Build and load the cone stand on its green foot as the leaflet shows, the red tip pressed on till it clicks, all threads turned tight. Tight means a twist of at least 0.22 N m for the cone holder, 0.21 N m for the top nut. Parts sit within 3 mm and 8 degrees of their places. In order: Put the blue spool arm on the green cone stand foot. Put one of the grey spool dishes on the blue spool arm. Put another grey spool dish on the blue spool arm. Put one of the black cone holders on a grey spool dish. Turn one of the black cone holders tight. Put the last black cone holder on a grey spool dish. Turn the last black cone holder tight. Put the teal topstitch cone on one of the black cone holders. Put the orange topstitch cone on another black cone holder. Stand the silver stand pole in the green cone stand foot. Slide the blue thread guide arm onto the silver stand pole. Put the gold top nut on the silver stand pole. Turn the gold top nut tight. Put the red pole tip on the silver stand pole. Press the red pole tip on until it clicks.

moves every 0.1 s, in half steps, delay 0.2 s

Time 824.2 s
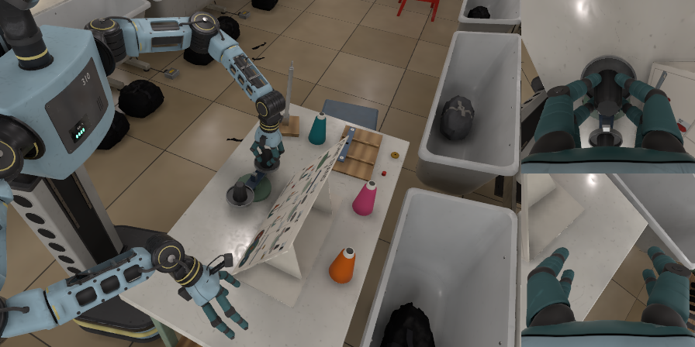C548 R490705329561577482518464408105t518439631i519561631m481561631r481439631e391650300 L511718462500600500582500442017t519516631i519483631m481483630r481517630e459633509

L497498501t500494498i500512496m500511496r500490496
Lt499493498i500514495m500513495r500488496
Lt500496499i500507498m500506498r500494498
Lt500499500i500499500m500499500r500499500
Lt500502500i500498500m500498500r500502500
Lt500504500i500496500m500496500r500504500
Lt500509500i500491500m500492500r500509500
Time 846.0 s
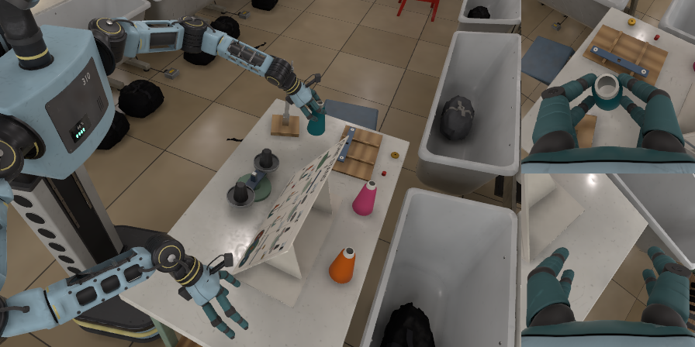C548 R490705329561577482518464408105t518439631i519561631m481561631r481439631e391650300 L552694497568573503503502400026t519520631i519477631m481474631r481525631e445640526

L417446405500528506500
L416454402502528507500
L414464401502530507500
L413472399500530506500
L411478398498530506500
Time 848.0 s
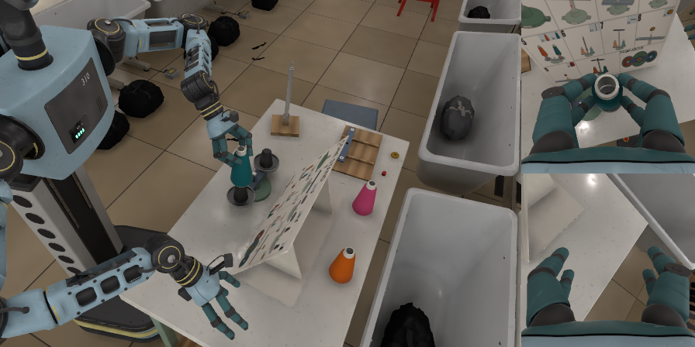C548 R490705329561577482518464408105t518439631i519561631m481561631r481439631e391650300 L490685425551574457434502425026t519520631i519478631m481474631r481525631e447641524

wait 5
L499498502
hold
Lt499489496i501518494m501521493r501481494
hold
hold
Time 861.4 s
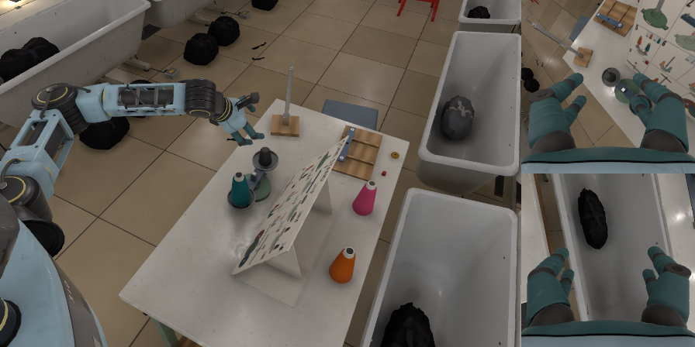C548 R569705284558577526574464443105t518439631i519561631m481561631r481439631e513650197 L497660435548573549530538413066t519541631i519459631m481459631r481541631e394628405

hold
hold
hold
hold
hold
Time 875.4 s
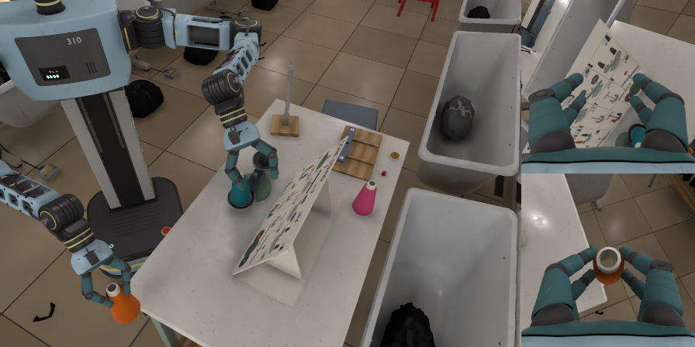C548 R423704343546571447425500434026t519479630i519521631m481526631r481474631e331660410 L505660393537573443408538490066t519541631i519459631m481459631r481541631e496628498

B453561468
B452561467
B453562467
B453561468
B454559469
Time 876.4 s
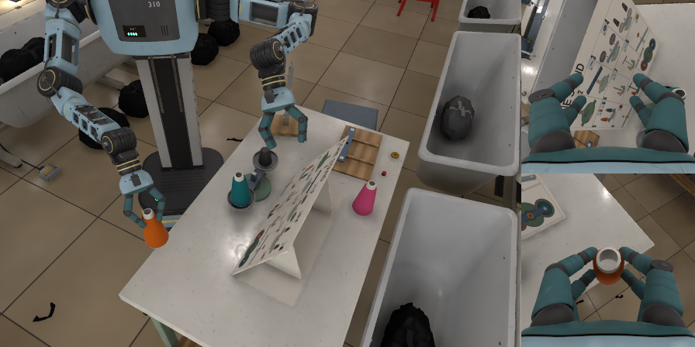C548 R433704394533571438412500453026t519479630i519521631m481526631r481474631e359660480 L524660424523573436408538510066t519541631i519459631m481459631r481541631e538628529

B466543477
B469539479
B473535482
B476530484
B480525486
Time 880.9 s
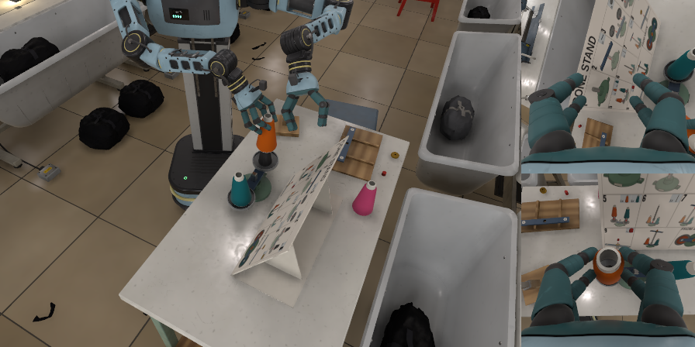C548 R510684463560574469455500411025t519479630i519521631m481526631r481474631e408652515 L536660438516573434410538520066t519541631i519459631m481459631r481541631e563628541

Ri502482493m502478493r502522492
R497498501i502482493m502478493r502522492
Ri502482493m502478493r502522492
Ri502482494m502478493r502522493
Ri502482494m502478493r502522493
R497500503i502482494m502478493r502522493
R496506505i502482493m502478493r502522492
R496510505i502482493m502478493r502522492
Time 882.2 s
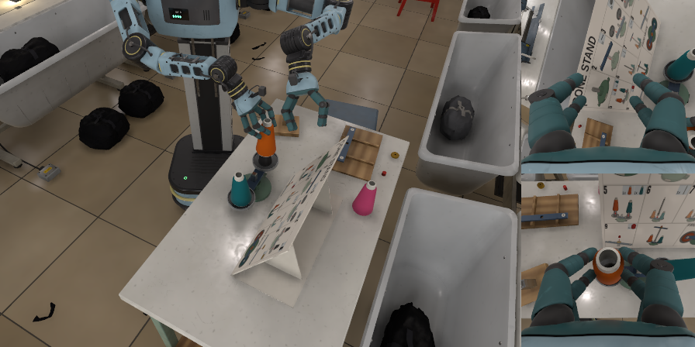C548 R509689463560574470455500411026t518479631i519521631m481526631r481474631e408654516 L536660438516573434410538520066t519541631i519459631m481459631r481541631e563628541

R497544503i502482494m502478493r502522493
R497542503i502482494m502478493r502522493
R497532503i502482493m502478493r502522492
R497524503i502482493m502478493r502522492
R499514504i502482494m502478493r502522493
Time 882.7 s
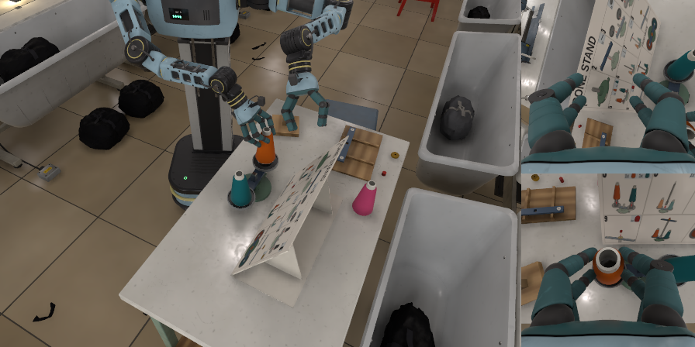C548 R509699463561574470455501411026t518479631i519521631m481526631r481474631e409658518 L536660438516573434410538520066t519541631i519459631m481459631r481541631e563628541

Ri502482494m502478493r502522493
Ri502482493m502478493r502522492
R497498501i502482493m502478493r502522492
Ri501482493m502478493r502522492
Ri501482493m501478493r501522492
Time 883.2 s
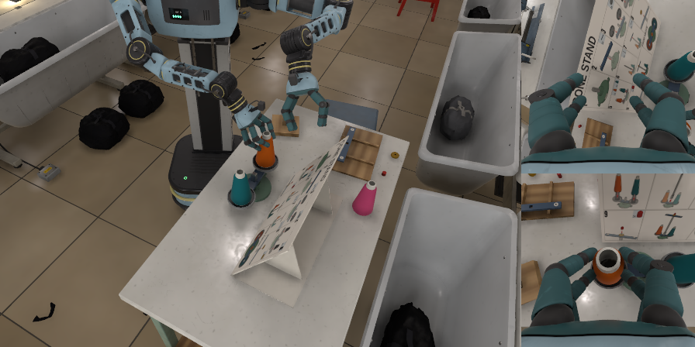C548 R509701463561574470455501411026t518479631i519521631m481526631r481474631e409658518 L536660438516573434410538520066t519541631i519459631m481459631r481541631e563628541

Ri501482493m501478493r501522492
Ri501482493m501478493r501522492
R497498503i501482494m501478493r501522493
R497500503499500502500i501482494m501478493r501522493
R497504503i501482493m501478493r501522492
R499508504i501482493m501478493r501522492
R499510504i501482493m501478493r501522492
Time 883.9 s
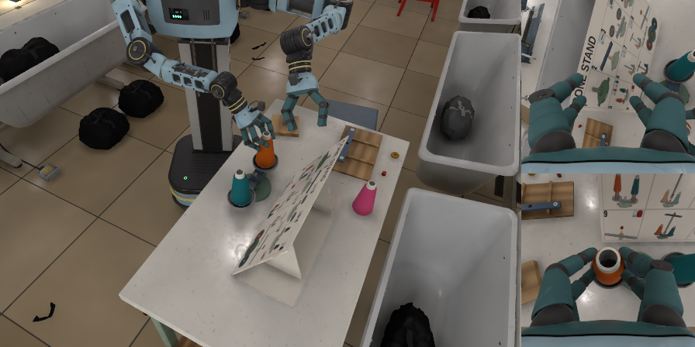C548 R509701463560574470455500411026t518479631i519521631m481526631r481474631e409658518 L536660438516573434410538520066t519541631i519459631m481459631r481541631e563628541

R497510503i501482493m501478493r501522492
Ri501482494m501478493r501522493
Ri501482494m501478493r501522493
Ri501482493m501478493r501522492
Ri501482493m501478493r501522492
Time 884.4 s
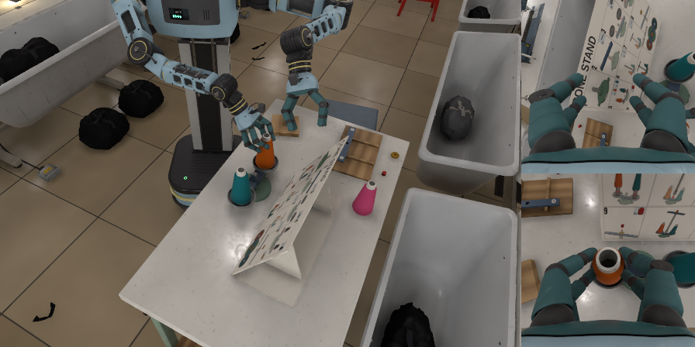C548 R509703464560574470455500411026t518479631i519521631m481526631r481474631e410659519 L536660438516573434410538520066t519541631i519459631m481459631r481541631e563628541

Ri501482493m501478493r501522492
Rt500510497i501485495m501481494r501519494
Rt500504499i500494498m500492498r500508498
Rt500499500i500501500m500501500r500499500
Rt500497500i500503500m500503500r500497500
Rt500496500i500504500m500504500r500496500
Rt500484500i500515500m500514500r500486500
Rt500481500i500519500m500515500r500483500
Rt500487500i500514500m500509500r500490500
Ri500507500r500497500
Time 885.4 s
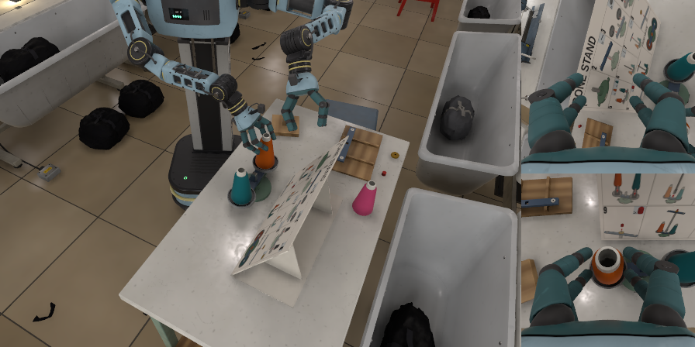C548 R509703463560574470455500411054t518464631i519534631m481538631r481462632e409659519 L536660438516573434410538520066t519541631i519459631m481459631r481541631e563628541

Ri500502500
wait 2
R497496503
R487484508
R473468516e463502485
R455446524e438502476
R440428532
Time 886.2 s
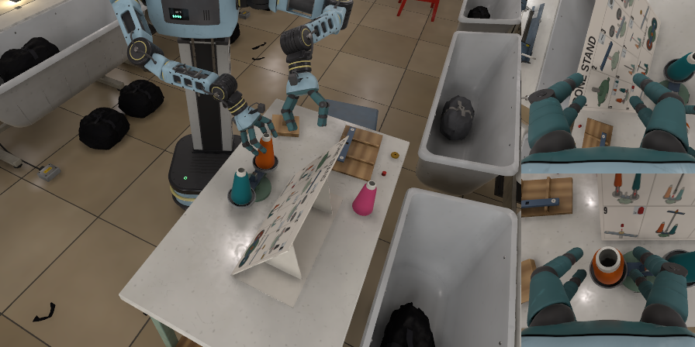C548 R508701464560574470455500411066t518459631i519541631m481541631r481459632e407659518 L536660438516573434410538520066t519541631i519459631m481459631r481541631e563628541

R432416542499496496500
R433414551499492491500
R456438569500486483500
R488468587498480476500
R515492601497478471500
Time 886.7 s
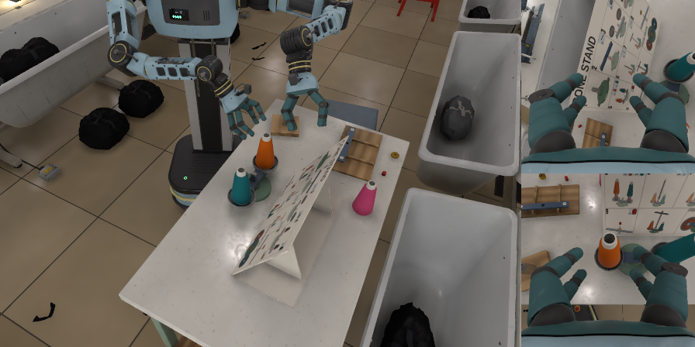C548 R496686473564571471457501410066t518459631i519541631m481541631r481459632e389661515 L535660438516573434410538520066t519541631i519459631m481459631r481541631e563628541

R529502608494476468500e471548534
R529502610493476466500e471548539
R524500612492478463500e470548542
R515498612492478463500
R511494612492480463500
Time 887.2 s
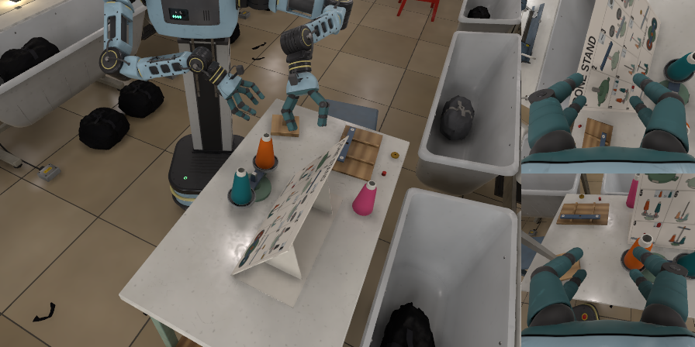C548 R501685495582553480473505404066t518459631i519541631m481541631r481459632e382671522 L536660438516573434410538520066t519541631i519459631m481459631r481541631e563628541

R504492614489480464500
R500488614489482464500
R507490606489484464500
R520494592491486467500
R537502562492490474500
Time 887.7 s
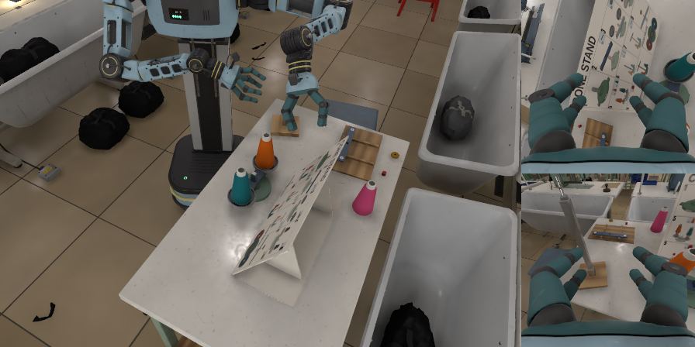C548 R503682518595529488487503401066t518459631i519541631m481541631r481459632e376682534 L536660438516573434410538520066t519541631i519459631m481459631r481541631e563628541

R550506533495494483500
R540506512
R523504502499498497500
hold
hold
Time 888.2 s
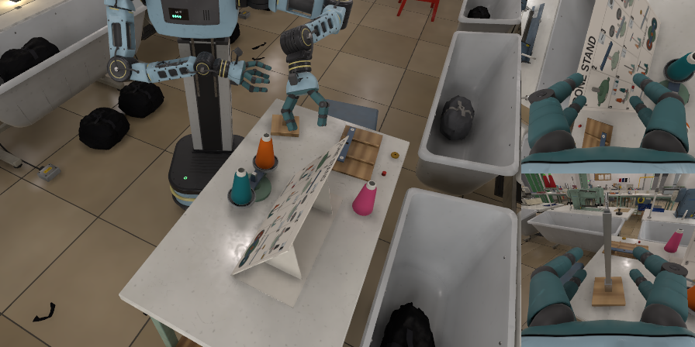C548 R511683525598518492492500400066t518459631i519541631m481541631r481459632e382685539 L536660438516573434410538520066t519541631i519459631m481459631r481541631e563628541

hold
hold
R516502502t500505500i500495500m500495500r500504500
R534506499
R553510500t500505500i500495500r500504500e552494491
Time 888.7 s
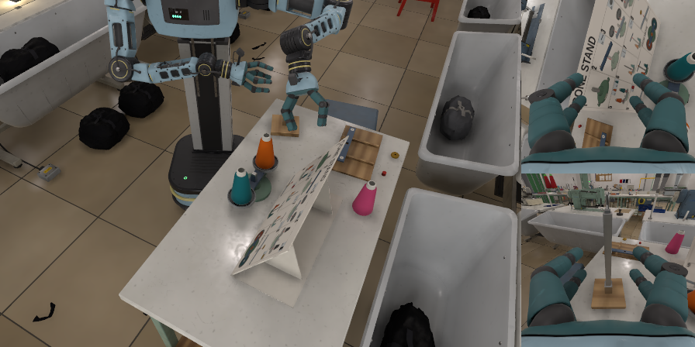C548 R511683525598518492492500400065t518459631i519541631m481541631r481459632e382685538 L535660438516573434410538520066t519541631i519459631m481459631r481541631e563628541

R562512499t500505500i500495500m500495500r500505500
R566510498
R565508497t500501500m500498500r500502500
R551508499t500506500i500491499m500491499r500509499
R534506499t501500500i500499500m500499500r500502500
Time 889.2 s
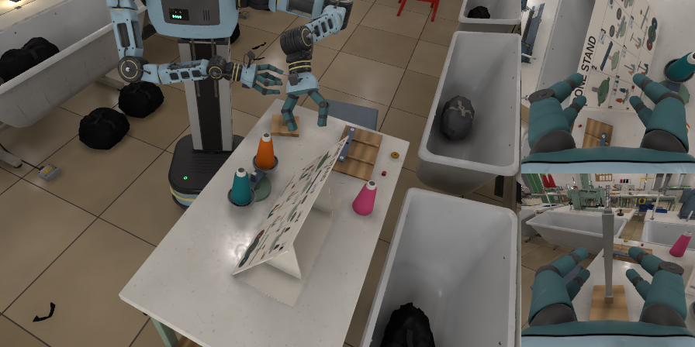C548 R524686524598517493492500400051t518467631i519534631m481534631r481465632e395683537 L536660438516573434410538520066t519541631i519459631m481459631r481541631e563628541

R517502500i500501500
Rt500498500r500498500
hold
hold
Rt500505500i500495500m500495500r500505500
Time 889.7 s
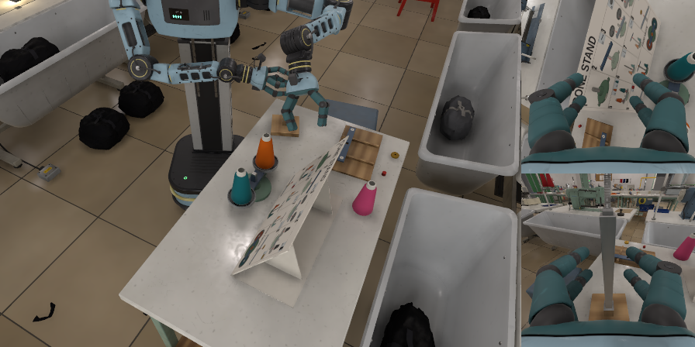C548 R529687524598518492492500400049t518467631i519532631m481532631r481467631e399682537 L535660438516573434410538520066t519541631i519459631m481459631r481541631e563628541

hold
Rt500505500m500495500r500505500
Rt500505500i500495500m500494500r500506500
Rt500505500i500495500m500494500r500506500
Rt500505500i500495500m500494500r500506500
Rt500505500i500495500m500494500r500506500
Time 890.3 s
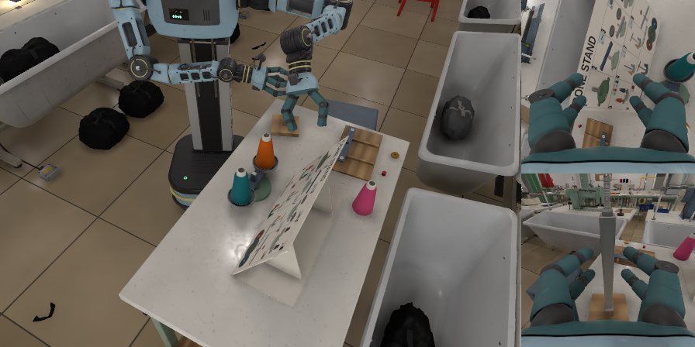C548 R529687524598518492492500400036t518474631i519527631m481526631r481474631e399682537 L536660438516573434410538520066t519541631i519459631m481459631r481541631e563628541

Rt500505500i500495500m500494500r500506500
Rt500505500i500495500m500494500r500506500
Rt500505500i500495500m500494500r500506500
Rt500505500i500495500m500494500r500506500
Rt500505500i500495500m500494500r500506500
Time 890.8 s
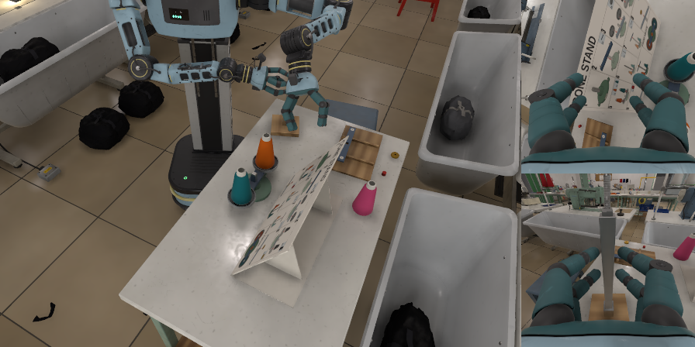C548 R529687524598518492492500400021t518482631i519519631m481517631r481483631e399682537 L536660438516573434410538520066t519541631i519459631m481459631r481541631e563628541

Rt500505500i500495500m500499499r500501499
Rt500499500i500498500r500500499
Rt500508496i500489495m500485494r500514494
Rt500516493i500478489m500474488r500526488
Rt500521489i500470483m500467481r500533481
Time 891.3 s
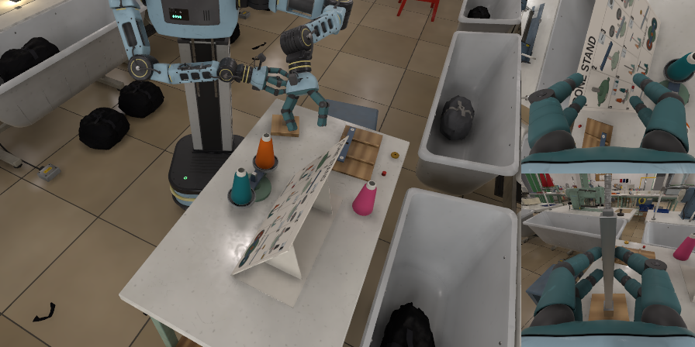C548 R529687524598518492492500400011t518487631i519514631m481514631r481487631e399682537 L536660438516573434410538520066t519541631i519459631m481459631r481541631e563628541

R499492502
R499482502r500531482
R499460502
R497444503
R497438503
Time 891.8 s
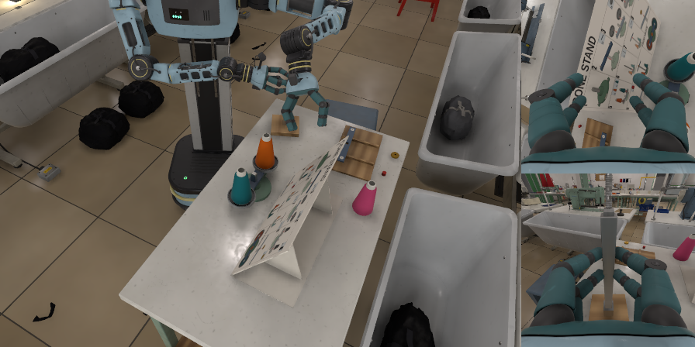C548 R529683524598518492492500400009t518488630i519514630m481513631r481488631e400682537 L536660438516573434410538520066t519541631i519459631m481459631r481541631e563628541

R497444503
R499462502
hold
hold
hold
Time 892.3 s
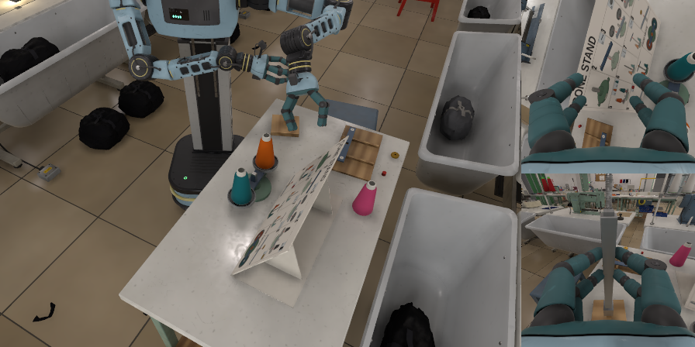C548 R529675524598518492492500400009t518488630i519514630m481513631r481488631e401681536 L536660438516573434410538520066t519541631i519459631m481459631r481541631e563628541

R497498503
hold
R490488499
R481468489500504500500e491496490
R466442475500508500500e485492484
R452420462499510502500
R440404449499510502500
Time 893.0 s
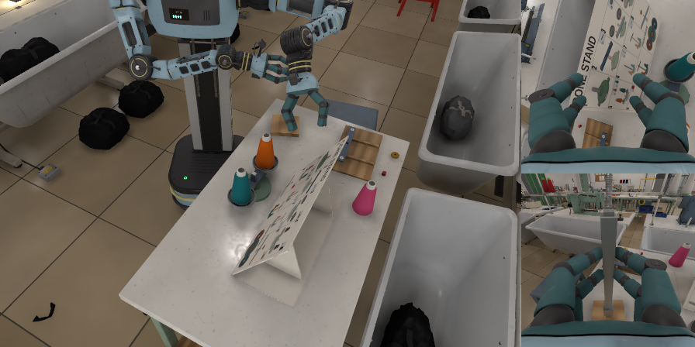C548 R528672523598518491491500400009t518488630i519514630m481513631r481488631e399681535 L536660438516573434410538520066t519541631i519459631m481459631r481541631e563628541

R433398438499510502500
R431400426499512502500
R432408416499512502500
R434420404499514502500e467458450
R436432392500516500500e466456454
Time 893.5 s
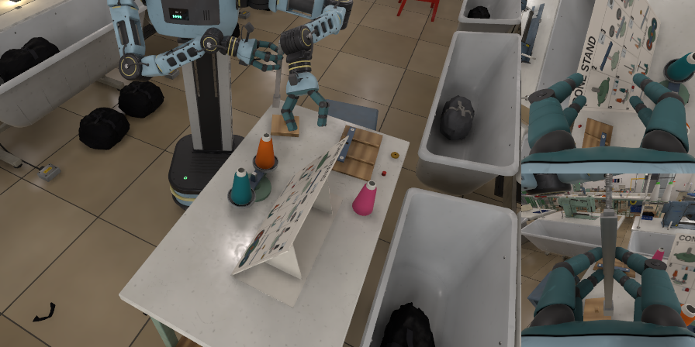C548 R514651509597520483483500402009t518488630i519514630m481513631r481488631e393675527 L536660438516573434410538520066t519541631i519459631m481459631r481541631e563628541

R440448383500518500500
R444464376500518500500
R450482372500518500500
R458496368498518499500
R468514368498518499500t500518491i500470482
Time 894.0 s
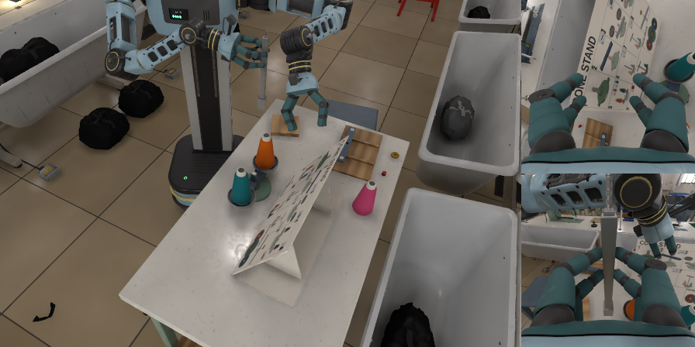C548 R502641484594521472471500404009t518488630i519514630m481513631r481488631e386667519 L535660438516573434410538520066t519541631i519459631m481459631r481541631e563628541

R477534369499518497500e499480485
R487554376499516497500e508482488
R495572383499516497500e520486492
R503588401497514497500e529494497
R507602422496514499500
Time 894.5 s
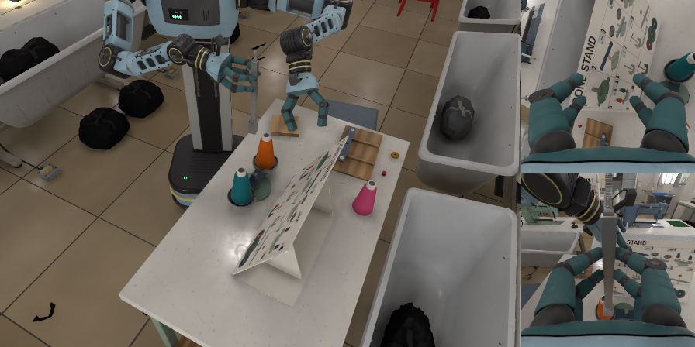C548 R498649456590519462461500408009t518488630i519514630m481513631r481488631e386663516 L536660438516573434410538520066t519541631i519459631m481459631r481541631e564628541

R505602449498512499500
R503590473
R501566492
R499538502
hold
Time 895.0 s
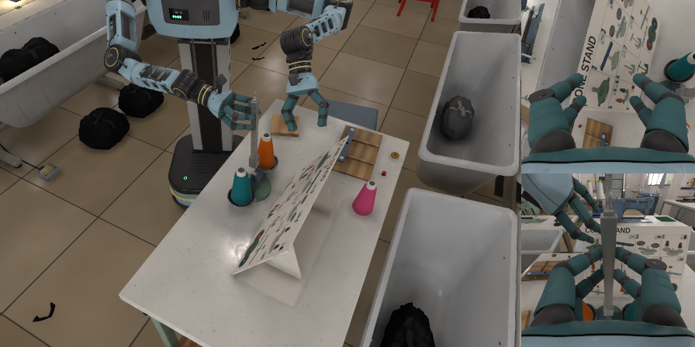C548 R499668444588518455455499411009t518488630i519514630m481513631r481488631e391665517 L536660438516573434410538520066t519541631i519459631m481459631r481541631e564628541

hold
hold
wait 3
R498496506
hold
R498496506
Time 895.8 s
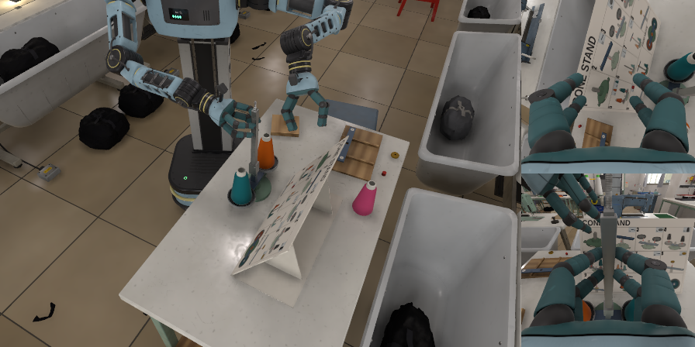C548 R499670445588518455454499411009t518488630i519514630m481513631r481488631e391665517 L536660438516573434410538520066t519541631i519459631m481459631r481541631e564628541

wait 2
R497502503
R497506503501502498500
R497510503
R499512504
R499520504500502500500
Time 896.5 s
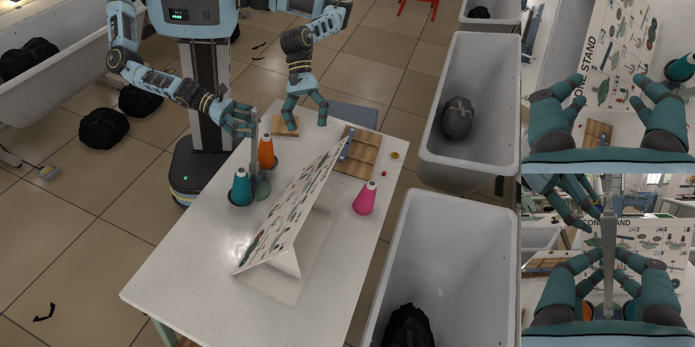C548 R499671445587518455454500411009t518488630i519514630m481513631r481488631e391666518 L536660438516573434410538520066t519541631i519459631m481459631r481541631e564628541

R499528504
R497534503
R497534503
R497530503
R497522503
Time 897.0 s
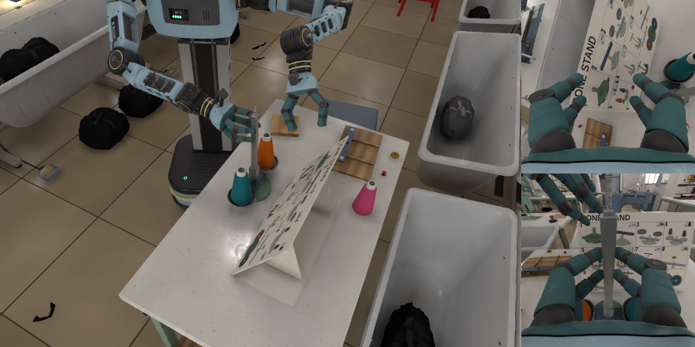C548 R499677445587518454453500412009t518488630i519514630m481513631r481488631e392667519 L536660438516573434410538520066t519541631i519459631m481459631r481541631e564628541

R499512504
hold
hold
hold
hold
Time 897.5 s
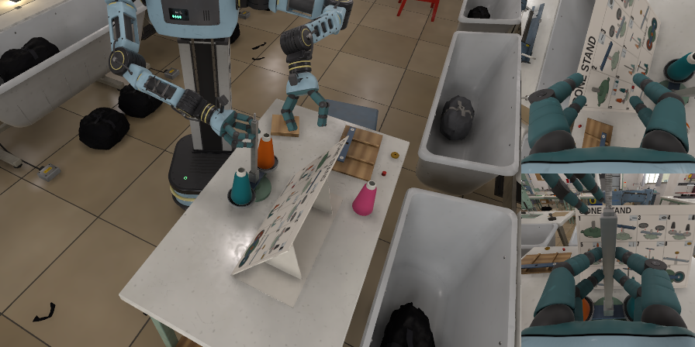C548 R499680445587518454453500412009t518488630i519514630m481513631r481488631e392668519 L536660438516573434410538520066t519541631i519459631m481459631r481541631e564628541

Rt500509496i500483492m500483492r500516493 L512504519508500501500t500496500i500505500m500505500r500496500
Rt500499500i500499500m500501500r500501500 L528512535518500504500
R496498505t500498500i500502500m500502500r500498500 L549526558524502504500t500496500i500505500m500505500r500496500
R494496506t500497500i500504500m500504500r500496500 L563538573528502506500t500495500i500505500m500505500r500495500
R476494515t500490500i500510500m500510500r500489500e472506501 L574550584528502506500t500495500i500505500m500505500r500495500
R455488526t500481500i500519499m500518499r500480499 L577558589530500506500t500499500i500501500m500501500r500499500
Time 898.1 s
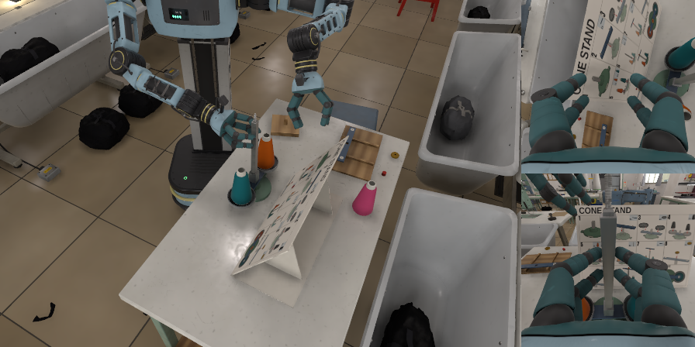C548 R499680445587518454453500412015t518485630i519516631m481516631r481485631e392668519 L542664445514581442409534525055t519536631i519464631m481464631r481537631e566627547

R424484541t500485501i500515501m500515500r500484500 L579564590530500506500t500496499i500507499m500507499r500493499
R403478552i500509500 L575566588531502507500t500499500i500501500m500501500r500499500
R388476553503504510500m500503500r500497500 L575570588531502507500t500495499i500506499m500507499r500493499
R384476546506508519500 L575572586531502507500t500501500i500499500m500499500r500501500
R385480525510512531500 L575576586530500506500t500501500r500501500
